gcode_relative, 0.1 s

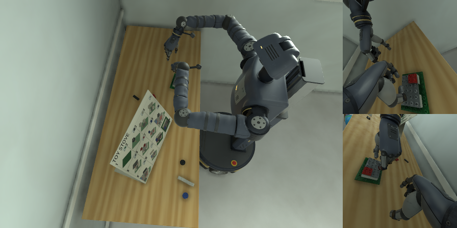R 524 -334 102, 0 0 -100, 50 86 0, 49, tips 15 3 124, 15 90 125, 6 44 74, -10 40 66, -21 39 60. L 456 -202 81, 1 0 -100, -31 95 0, 13, tips 17 -27 106, 17 -67 107, 6 -44 72, -10 -41 64, -22 -40 56. Base. Camera 429 631 1186, 3 -43 -90, -99 -14 4

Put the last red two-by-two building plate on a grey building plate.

T1 G91 G1 X0.0 Y0.0 Z0.0 A0.0 B0.0 C0.0 S48.4
T2 G91 G1 X10.8 Y10.7 Z1.4 A-0.1 B0.2 C7.0 S13.4
